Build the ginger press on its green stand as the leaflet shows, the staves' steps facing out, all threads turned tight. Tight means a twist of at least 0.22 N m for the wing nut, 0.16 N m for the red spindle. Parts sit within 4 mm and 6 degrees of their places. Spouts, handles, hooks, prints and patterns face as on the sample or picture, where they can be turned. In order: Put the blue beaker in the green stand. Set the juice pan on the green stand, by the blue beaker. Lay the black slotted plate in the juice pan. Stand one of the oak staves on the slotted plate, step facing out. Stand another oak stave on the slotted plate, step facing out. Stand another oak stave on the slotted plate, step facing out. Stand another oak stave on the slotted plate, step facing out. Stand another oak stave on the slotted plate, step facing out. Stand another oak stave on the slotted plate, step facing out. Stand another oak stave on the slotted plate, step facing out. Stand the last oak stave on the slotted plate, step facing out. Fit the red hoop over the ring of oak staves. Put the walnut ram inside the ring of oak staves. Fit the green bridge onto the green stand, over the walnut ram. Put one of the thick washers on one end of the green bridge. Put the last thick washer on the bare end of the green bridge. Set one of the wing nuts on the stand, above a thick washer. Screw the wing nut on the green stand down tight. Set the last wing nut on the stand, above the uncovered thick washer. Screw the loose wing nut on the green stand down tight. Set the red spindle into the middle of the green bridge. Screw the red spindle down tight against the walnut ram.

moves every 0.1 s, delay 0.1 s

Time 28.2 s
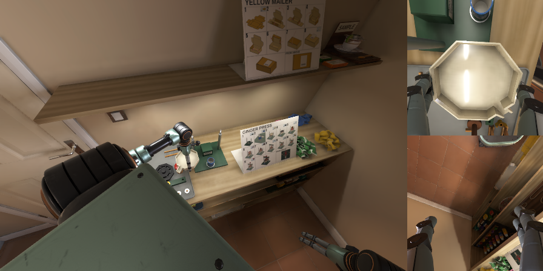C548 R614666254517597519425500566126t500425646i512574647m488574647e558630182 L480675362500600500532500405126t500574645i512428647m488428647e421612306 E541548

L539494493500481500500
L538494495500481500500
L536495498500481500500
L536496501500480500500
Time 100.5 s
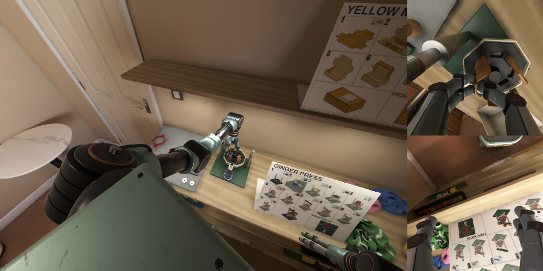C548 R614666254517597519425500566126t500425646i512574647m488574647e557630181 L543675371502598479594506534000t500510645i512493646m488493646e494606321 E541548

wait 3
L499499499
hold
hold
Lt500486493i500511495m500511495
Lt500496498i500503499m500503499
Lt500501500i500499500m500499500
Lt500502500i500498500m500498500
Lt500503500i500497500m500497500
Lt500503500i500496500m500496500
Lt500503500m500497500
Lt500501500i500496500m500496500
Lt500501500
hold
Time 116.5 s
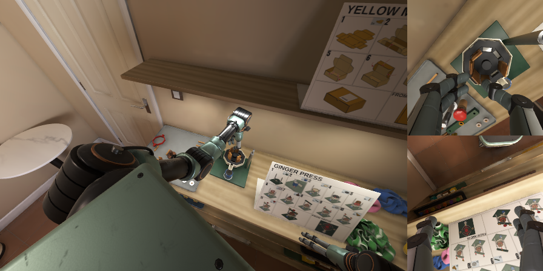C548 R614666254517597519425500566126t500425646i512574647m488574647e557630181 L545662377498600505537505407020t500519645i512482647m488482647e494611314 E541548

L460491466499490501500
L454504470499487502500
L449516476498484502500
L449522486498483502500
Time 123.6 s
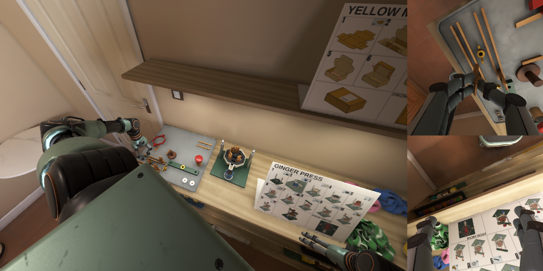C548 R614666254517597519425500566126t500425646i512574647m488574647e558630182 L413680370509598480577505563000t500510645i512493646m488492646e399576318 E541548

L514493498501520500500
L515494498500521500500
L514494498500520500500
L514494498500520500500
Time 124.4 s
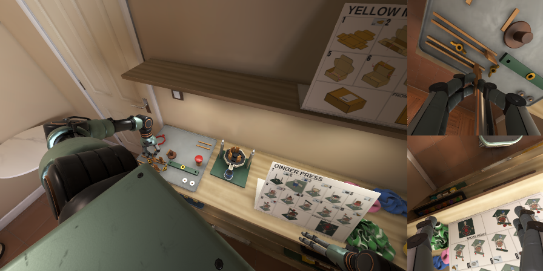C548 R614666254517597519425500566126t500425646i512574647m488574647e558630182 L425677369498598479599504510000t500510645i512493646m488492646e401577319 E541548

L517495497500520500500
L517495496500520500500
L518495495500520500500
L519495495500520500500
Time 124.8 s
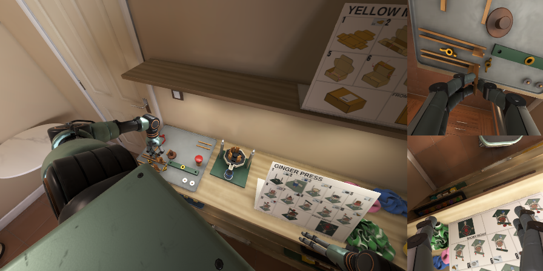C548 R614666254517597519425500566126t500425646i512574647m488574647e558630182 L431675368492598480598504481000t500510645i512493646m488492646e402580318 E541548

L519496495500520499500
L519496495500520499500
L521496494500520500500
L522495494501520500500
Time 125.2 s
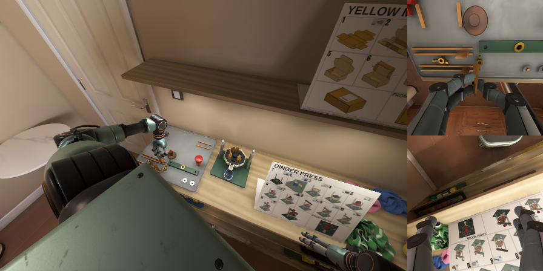C548 R614666254517597519425500566126t500425646i512574647m488574647e558630182 L439674367487598483589504454000t500510645i512493646m488492646e404585317 E541548

L523495494500521500500
L523496493500520500500
L526496492500520500500
L526496492500520500500
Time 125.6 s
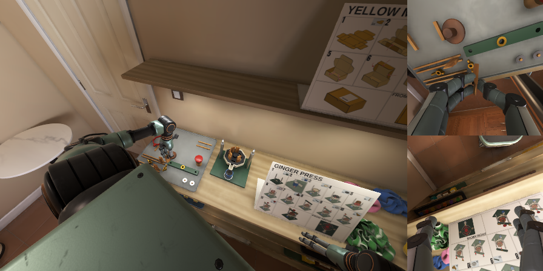C548 R614666254517597519425500566126t500425646i512574647m488574647e558630182 L448672365483598487572504430000t500510645i512493646m488492646e407594315 E541548

L527496491500520500500
L528497490500520500500
L529497490500520500500
L531497490500520499500
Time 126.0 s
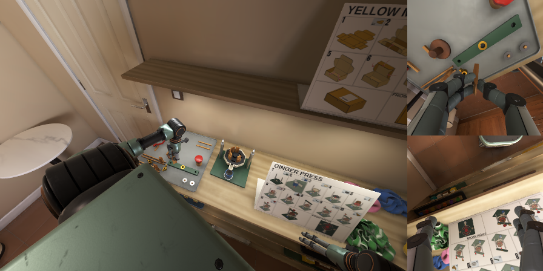C548 R614666254517597519425500566126t500425646i512574647m488574647e558630182 L460671362480598493549504413000t500510645i512493646m488492646e414604311 E541548

L533497489500520499500
L534497487500521500500
L536497487500521501500
L538497487500520500500
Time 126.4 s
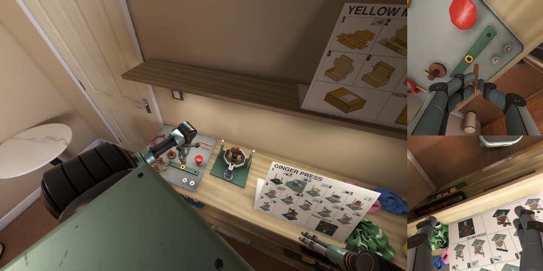C548 R614666254517597519425500566126t500425646i512574647m488574647e558630182 L473671358479598499521503402000t500510645i512493646m488492646e426615305 E541548

L538497488500520500500
L539496489500520500500
L539495491500520500500
L539495492500520500500
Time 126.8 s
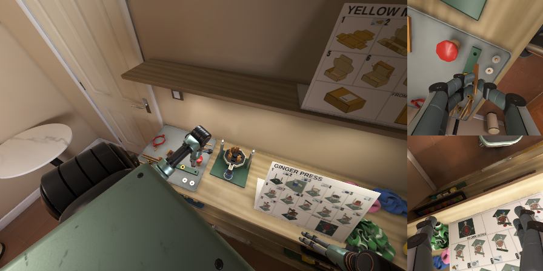C548 R614666254517597519425500566126t500425646i512574647m488574647e558630182 L489669354479598504493503400000t500510645i512493646m488492646e443626297 E541548

L540494494500521500500
L540492497500521500500
L542491500500521500500
L542490502500520500500
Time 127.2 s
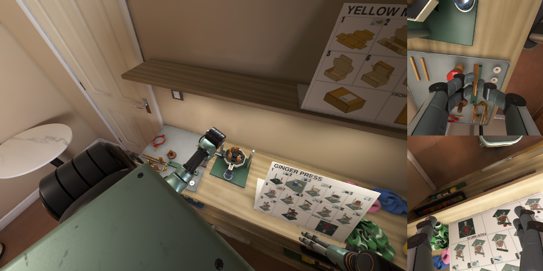C548 R614666254517597519425500566126t500425646i512574647m488574647e558630182 L506667352482598510464503407000t500510645i512493646m488492646e463630290 E541548

L542489506500520500500
L543486510500521500500
L544484514500521500500
L545482518500520500500
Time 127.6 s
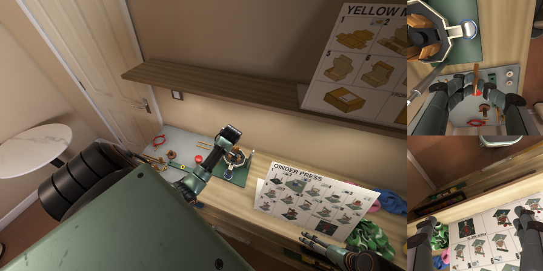C548 R614666254517597519425500566126t500425646i512574647m488574647e557630182 L524662356485598514439502421000t500510645i512493646m488492646e480627289 E541548

L546480523501520500500
L546479526500519499500
L545481528500519499500
L544484528500519499500
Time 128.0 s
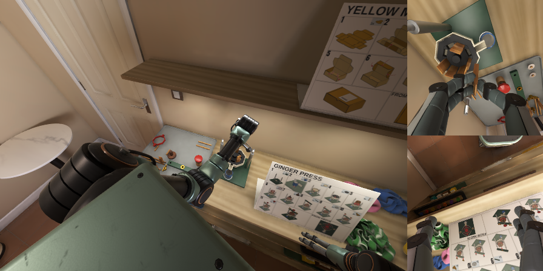C548 R614666254517597519425500566126t500425646i512574647m488574647e557630182 L543654366489598518419502441000t500510645i512493646m488492646e495619297 E541548

L539491524501517500500
L532499519501514500500
L522509513500510499500
L512516508500506499500
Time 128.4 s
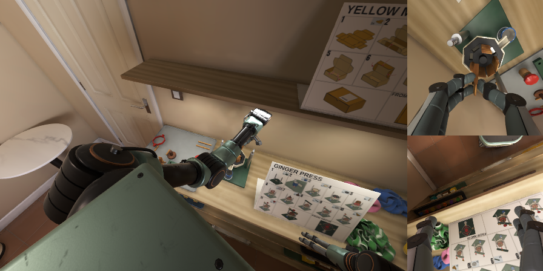C548 R614666254517597519425500566126t500425646i512574647m488574647e557630181 L559652375493598520408501461000t500510645i512493646m488492646e506608307 E541548

L503521503
L499522500
L498522499
L499522499
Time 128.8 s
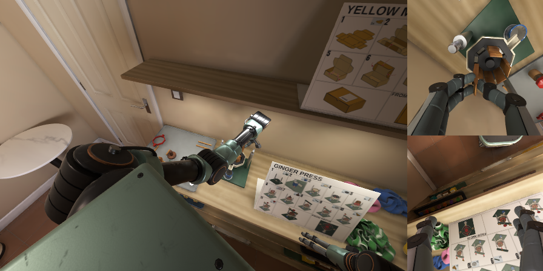C548 R614666254517597519425500566126t500425646i512574647m488574647e557630181 L561661377494598520407502464000t500510645i512493646m488492646e507605309 E541548

L499521499
L499516500
L499509500
L499502499
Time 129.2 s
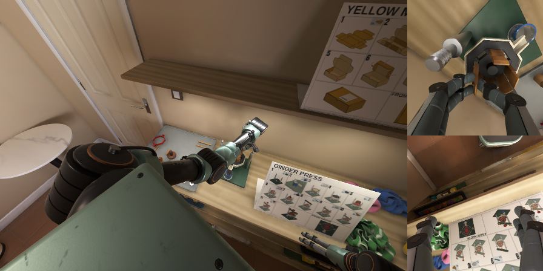C548 R614666254517597519425500566126t500425646i512574647m488574647e557630181 L561670377494598520407502464000t500510645i512493646m488492646e507605310 E541548

hold
hold
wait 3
L498499500
hold
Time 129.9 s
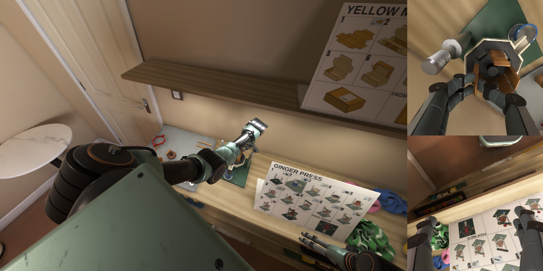C548 R614666254517597519425500566126t500425646i512574647m488574647e557630181 L561670377494598520407502464000t500510645i512493646m488492646e507605310 E541548

hold
hold
L499500499500500499500
L498502498501500497500
L498504498501500496500
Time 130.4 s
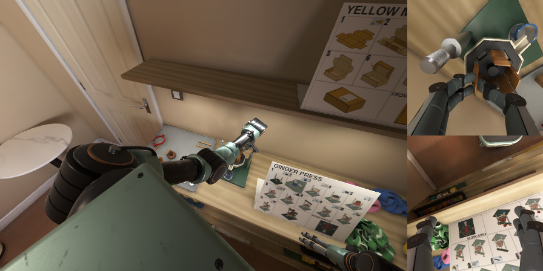C548 R614666254517597519425500566126t500425646i512574647m488574647e557630181 L561670377495598520407503464000t500510645i512493646m488492646e506605310 E541548

L497504499
L498504500501500499500
L499505499
L499506499
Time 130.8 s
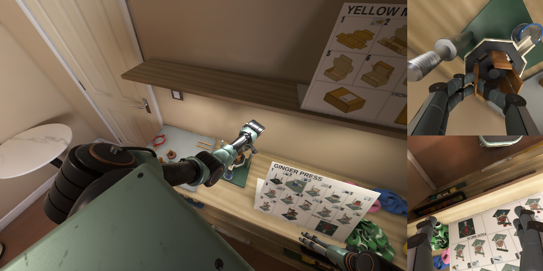C548 R614666254517597519425500566126t500425646i512574647m488574647e557630181 L561672377498598522407506464000t500510645i512493646m488492646e505608309 E541548

L499505499
L499505499
hold
hold
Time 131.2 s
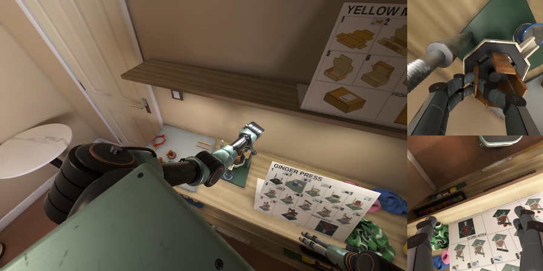C548 R614666254517597519425500566126t500425646i512574647m488574647e557630181 L561675377498598522407506464000t500510645i512493646m488492646e505608309 E541548

Lt500483491i500515493m500514493
Lt500492496i500507497m500506497
Lt500501500i500499500m500499500
Lt500502500i500498500m500498500
Lt500503500i500497500m500497500
Lt500503500i500496500m500496500
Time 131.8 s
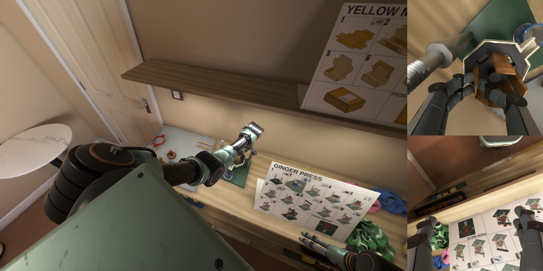C548 R614666254517597519425500566126t500425646i512574647m488574647e557630181 L561675376498598522407506464004t500512645i512491647m488491646e505608309 E541548

Lt500503500
Lt500501500i500495500m500497500
Lt500501500m500498500
L499494500m500498500
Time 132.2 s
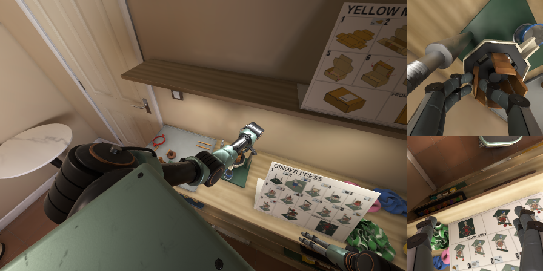C548 R614666254517597519425500566126t500425646i512574647m488574647e557630181 L561675376498598522407506464011t500515645i512488647m488487646e505608309 E541548

L498486500t500502500i500498500m500497500
L498480499t500504500i500497500m500496500
L498479498i500497500
L494480496500503500500
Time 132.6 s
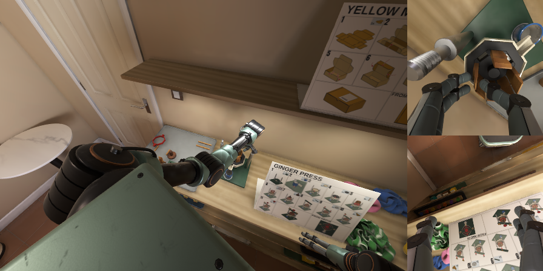C548 R614666254517597519425500566126t500425646i512574647m488574647e557630181 L561671376498598522407506464015t500517645i512484647m488484646e504608308 E541548

L487481494499507500500
L478485492498511499500
L472488492497515499500
L468493492496518500500
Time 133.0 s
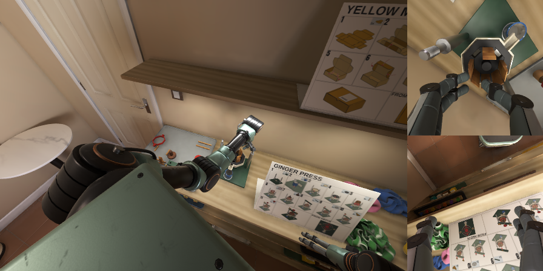C548 R614666254517597519425500566126t500425646i512574647m488574647e557630181 L556663375501598521404507472020t500519645i512482647m488482646e500613305 E541548

L468496493496520500500
L467499493496520500500
L466500494496519500500
L463500494496520501500
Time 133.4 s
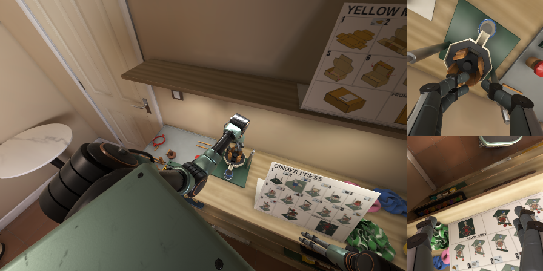C548 R614666254517597519425500566126t500425646i512574647m488574647e558630181 L544662371506599515400506499020t500519645i512482647m488482646e489620304 E541548

L461500495497520501500
L458501496497520501500
L455501496496519501500
L451501496496520501500
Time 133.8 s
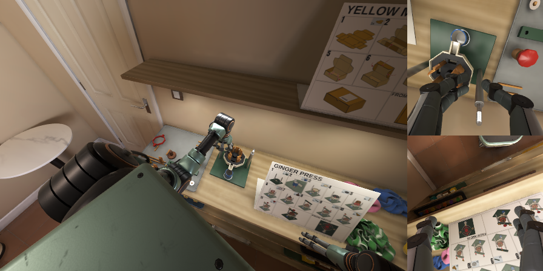C548 R614666254517597519425500566126t500425646i512574647m488574647e557630182 L528662369508599508404506527020t500519645i512482647m488482646e473623306 E541548

L449502496496520502500
L448502497497519502500
L445501498497520502500
L444501498497520502500
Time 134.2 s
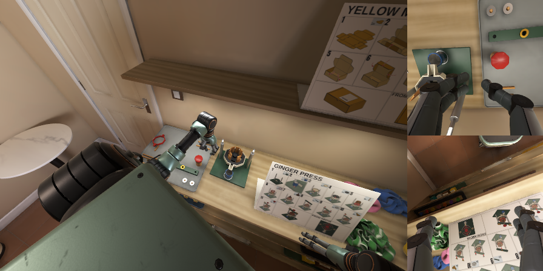C548 R614666254517597519425500566126t500425646i512574647m488574647e558630181 L508663368507600501415506553020t500519645i512482647m488482646e451622310 E541548

L444502498497520503500
L446504499497520503500
L451504500497519503500
L453504501498519503500
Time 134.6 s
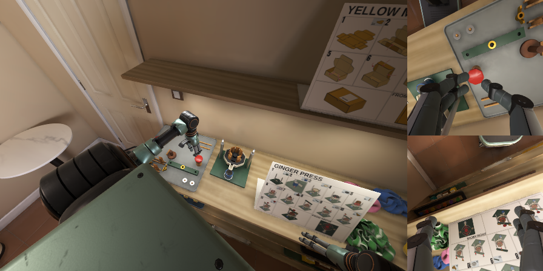C548 R614666254517597519425500566126t500425646i512574647m488574647e558630182 L485664368503600495433506574020t500519645i512482647m488482646e428612313 E541548

L457504501498519503500
L458505502498520503500
L461506502499520503500
L464506502499520504500
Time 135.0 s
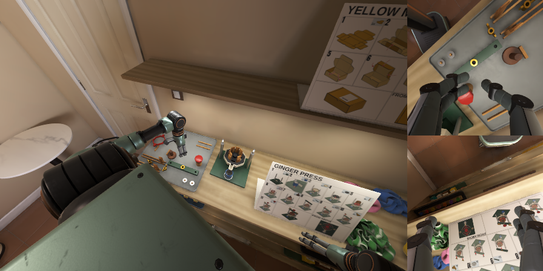C548 R614666254517597519425500566126t500425646i512574647m488574647e558630182 L467667369497600492456506590020t500519645i512482647m488482646e414600316 E541548

L467507503499520504500
L469507504499520504500
L472507504500520503500
L473508505500520503500
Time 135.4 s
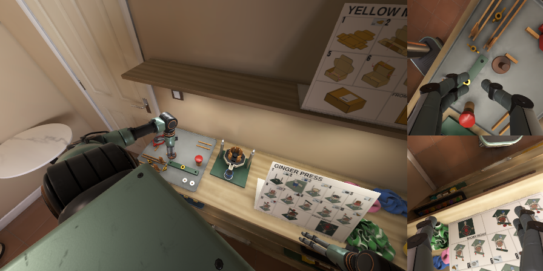C548 R614666254517597519425500566126t500425646i512574647m488574647e558630182 L452670370490599492483506598020t500519645i512482647m488482646e408593316 E541548

L473509504500520504500
L473511504501520504500
L474513504501519504500
L476516504501518504500
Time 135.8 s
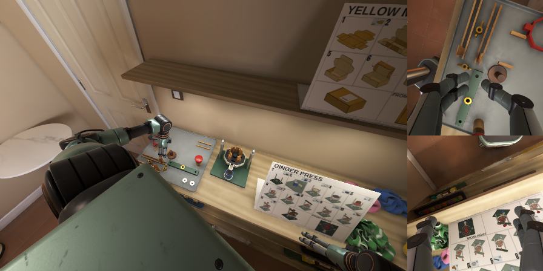C548 R614666254517597519425500566126t500425646i512574647m488574647e558630182 L441674373483599496512506599020t500519645i512482647m488482646e405589316 E541548

L479518504501516503500
L485518502501511502500
L492517500501506501500
L498511499501503500500
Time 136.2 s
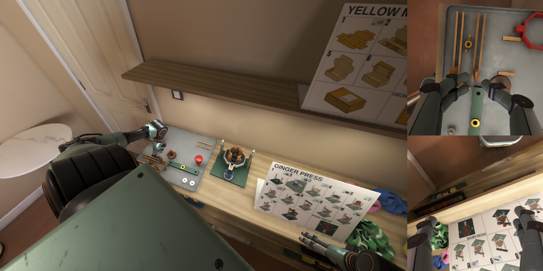C548 R614666254517597519425500566126t500425646i512574647m488574647e558630182 L432682375479598501533506594020t500519645i512482647m488482646e405592313 E541548

L500504499
hold
hold
hold
hold
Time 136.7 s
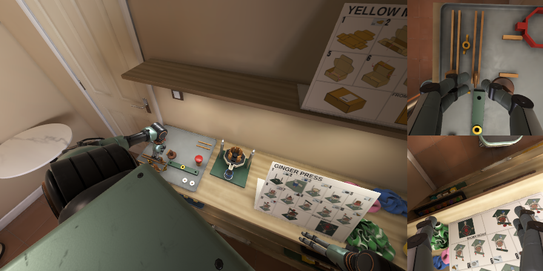C548 R614666254517597519425500566126t500425646i512574647m488574647e558630182 L432685375479598502536505593020t500519645i512482647m488482646e406595312 E541548

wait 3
L501503499
L501508499
L501512498
L501513498t500497500i500504500m500504500
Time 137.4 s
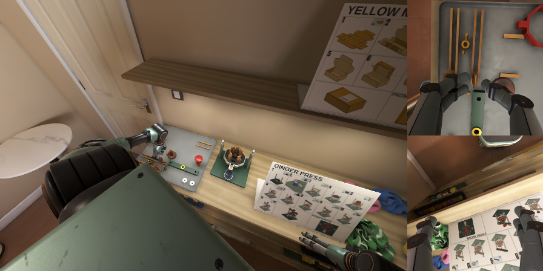C548 R614666254517597519425500566126t500425646i512574647m488574647e558630182 L432687375479598502536506593020t500519645i512482647m488482646e408597311 E541548

L501511498t500496500i500505500
L500509498i500505500m500505500
Lt500496500i500505500m500505500
Lt500496501i500505500m500505500
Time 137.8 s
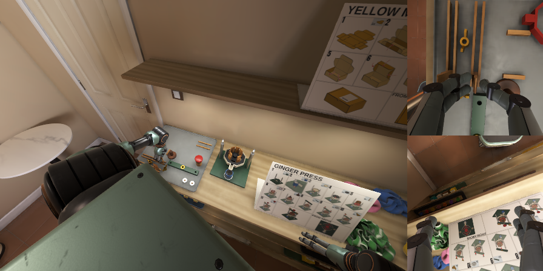C548 R614666254517597519425500566126t500425646i512574647m488574647e558630182 L432692375479598502535506593012t500515645i512487647m488486646e411602309 E541548

Li500505500m500505500
L500499499t500496500i500506500m500505500
Lt500494500i500506500m500505500
Lt500499500i500501500m500501500
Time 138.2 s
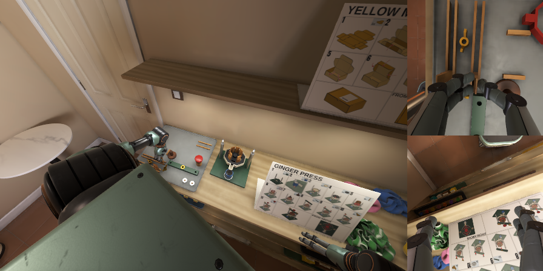C548 R614666254517597519425500566126t500425646i512574647m488574647e558630182 L432692375479598502536505593004t500512646i512492647m488491647e411602309 E541548

Lt500491496i500506497m500506497
Lt500484491i500512493m500512494
Lt500478488i500517491m500516492
Lt500480489
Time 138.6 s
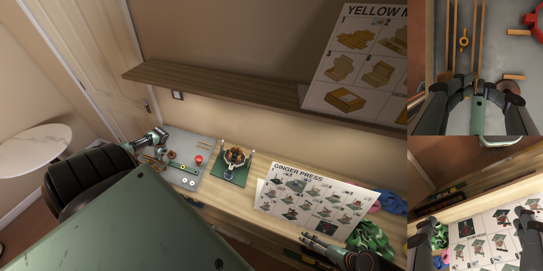C548 R614666254517597519425500566126t500425646i512574647m488574647e558630182 L432692375479598502536506593001t500510645i512493647m488492646e411602309 E541548

L500495499t500480489m500516492
L500489499
L501484497
L503481493
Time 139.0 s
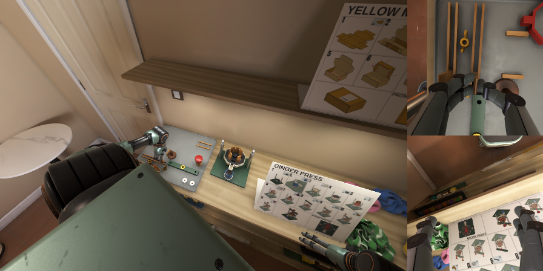C548 R614666254517597519425500566126t500425646i512574647m488574647e558630182 L432690375479598503536505593000t500510645i512493646m488492646e410601310 E541548

L511480490
L524477489
L538477491
L548478494
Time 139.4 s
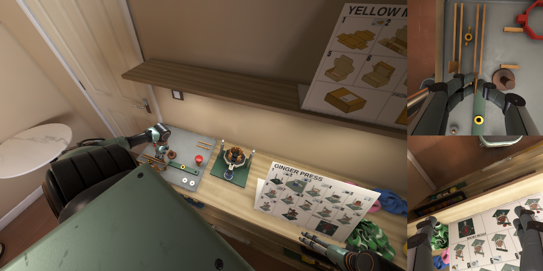C548 R614666254517597519425500566126t500425646i512574647m488574647e558630182 L439682372479598503536505593000t500510645i512493646m488492646e406595311 E541548

L554481495
L554484497
L555486498
L555486498
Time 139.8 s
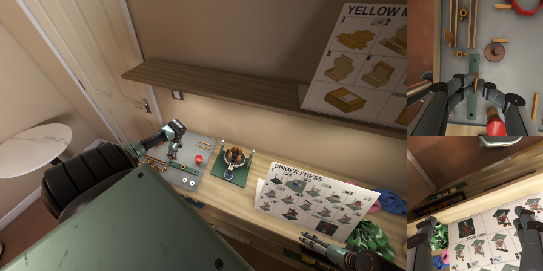C548 R614666254517597519425500566126t500425646i512574647m488574647e558630182 L460675371479598502535505593000t500510645i512493646m488492646e417607310 E541548

L555487497500501500500
L555487497
L555488497
L554489497501501500500
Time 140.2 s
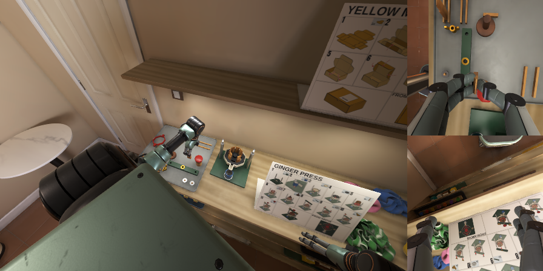C548 R614666254517597519425500566126t500425646i512574647m488574647e558630182 L483670370479598502536506593000t500510645i512493646m488492646e440620309 E541548

L556489496
L555489496
L556487495500501500500
L554487494
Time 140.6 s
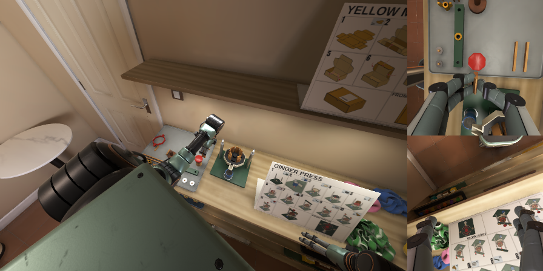C548 R614666254517597519425500566126t500425646i512574647m488574647e558630182 L506665369479598503537505593000t500510645i512493646m488492646e465623307 E541548

L554485494501501500500
L553484494501501499500
L551483493
L549484493
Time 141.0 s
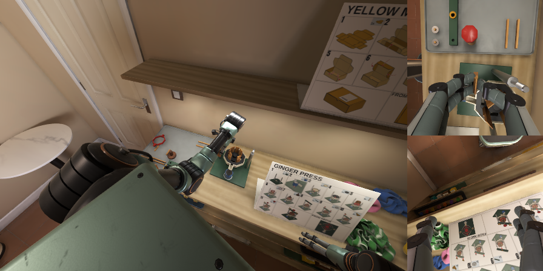C548 R614666254517597519425500566126t500425646i512574647m488574647e557630182 L528660367479598504539505592000t500510645i512493646m488492646e487619306 E541548

L545487494
L537491496
L525497497
L514503499
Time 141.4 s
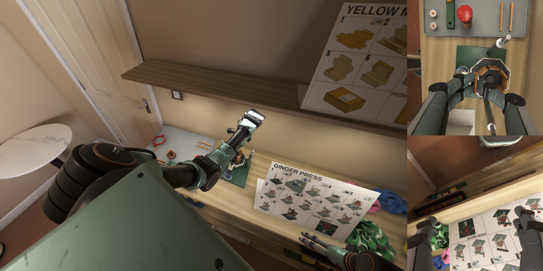C548 R614666254517597519425500566126t500425646i512574647m488574647e557630182 L546655365479598504539505592000t500510645i512493646m488492646e501611306 E541548

L505511500
L500517500
L498521499
L499522499
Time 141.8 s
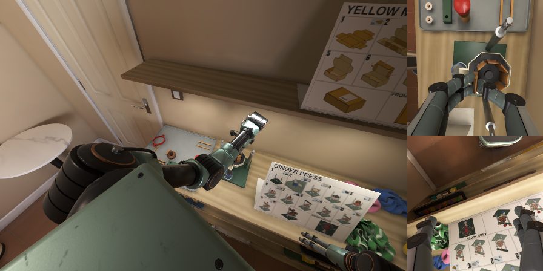C548 R614666254517597519425500566126t500425646i512574647m488574647e557630181 L549660365479598504539505592000t500510645i512493646m488492646e504609307 E541548

L499521500
L499518500
L499512499
hold
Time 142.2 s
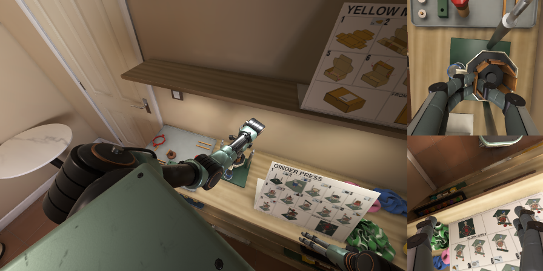C548 R614666254517597519425500566126t500425646i512574647m488574647e557630181 L549669365479598504539505592000t500510645i512493646m488492646e503610307 E541548

hold
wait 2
L499499500
L498499500
L498499500
